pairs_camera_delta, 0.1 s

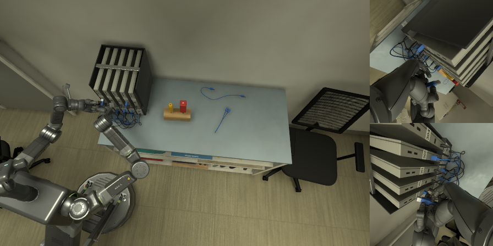R -508 -104 1183, -74 -53 41, 43 9 90, 0, tips 18 40 105, 20 54 108, 7 45 63, -10 43 56, -22 42 51. L -483 -119 1181, 100 -1 -2, -2 -2 -100, 14, tips 17 -25 107, 18 -65 107, 6 -43 72, -10 -41 62, -22 -40 55. Base. Camera 1354, 1 -36 -93

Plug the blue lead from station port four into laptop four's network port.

R: position x=+0 y=+0 z=+0 rotation rx=-0.1 ry=+0.0 rz=+0.0 thumb thumb_x=+1 thumb_y=+10 thumb_z=-5 index index_x=+1 index_y=-11 index_z=-7 middle middle_x=+0 middle_y=+0 middle_z=+0 ring ring_x=+0 ring_y=+0 ring_z=+0 little little_x=+0 little_y=+0 little_z=+0 | L: position x=+0 y=+0 z=+0 grip=-2 thumb thumb_x=+0 thumb_y=-2 thumb_z=+0 index index_x=+0 index_y=+0 index_z=+0 middle middle_x=+0 middle_y=-1 middle_z=+1 ring ring_x=+0 ring_y=+0 ring_z=+2 little little_x=+0 little_y=+1 little_z=+1 | base forward=+0 left=+0 turn_left=+0.0
